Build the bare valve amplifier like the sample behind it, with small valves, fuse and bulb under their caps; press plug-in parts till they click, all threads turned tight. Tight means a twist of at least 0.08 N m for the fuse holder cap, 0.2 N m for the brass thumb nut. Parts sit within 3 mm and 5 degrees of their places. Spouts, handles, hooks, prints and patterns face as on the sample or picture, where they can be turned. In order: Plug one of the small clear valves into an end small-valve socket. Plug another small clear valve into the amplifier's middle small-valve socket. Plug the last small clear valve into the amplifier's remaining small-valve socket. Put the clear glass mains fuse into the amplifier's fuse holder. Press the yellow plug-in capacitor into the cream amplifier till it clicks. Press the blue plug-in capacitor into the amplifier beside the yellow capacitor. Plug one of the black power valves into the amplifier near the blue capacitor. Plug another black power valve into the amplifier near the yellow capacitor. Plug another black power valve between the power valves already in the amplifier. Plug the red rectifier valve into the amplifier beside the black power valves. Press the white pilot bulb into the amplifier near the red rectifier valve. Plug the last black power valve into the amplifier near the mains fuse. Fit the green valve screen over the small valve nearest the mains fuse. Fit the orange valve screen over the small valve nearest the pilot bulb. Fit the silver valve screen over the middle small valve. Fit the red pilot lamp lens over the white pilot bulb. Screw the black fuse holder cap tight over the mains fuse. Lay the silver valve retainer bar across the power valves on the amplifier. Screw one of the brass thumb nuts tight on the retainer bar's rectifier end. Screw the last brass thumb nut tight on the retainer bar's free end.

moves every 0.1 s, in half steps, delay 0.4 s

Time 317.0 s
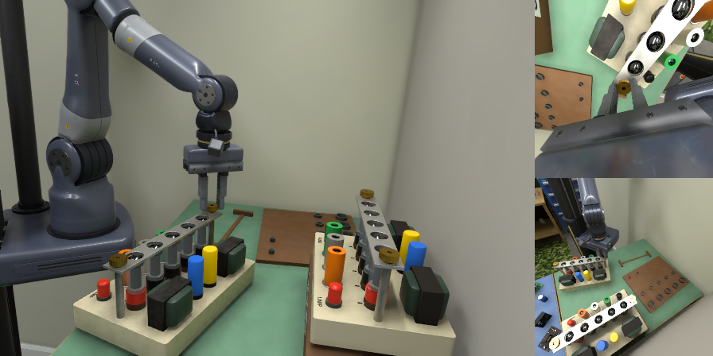C517 R480578443500600500406500466025e412475470

R500502500500610498500
R500502500500608498500
R500502500502608500500
R500502500502610500500
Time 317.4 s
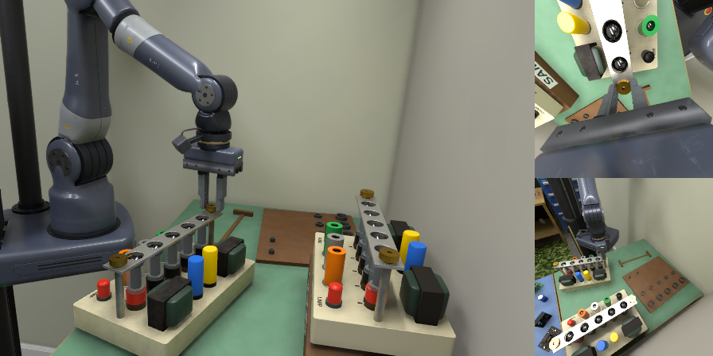C517 R480579443500600500410500544025e412475470

R500502500500602500500
R500502500500562500500
R500502500500524500500
hold
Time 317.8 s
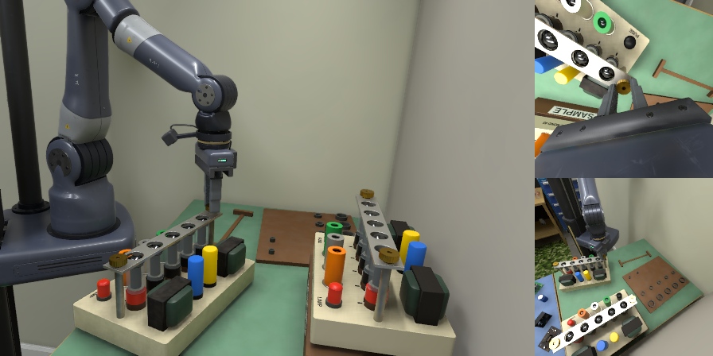C517 R480579443500600500470500595025e412475470

hold
R500502500500500500510
R500502500500500500508
hold
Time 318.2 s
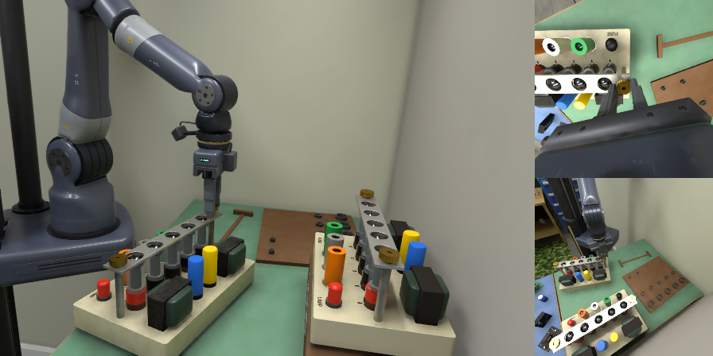C517 R480579443500600500518500598025e412475470

hold
R500500500500492500500
R500500500500456500500
R500498500500418500500
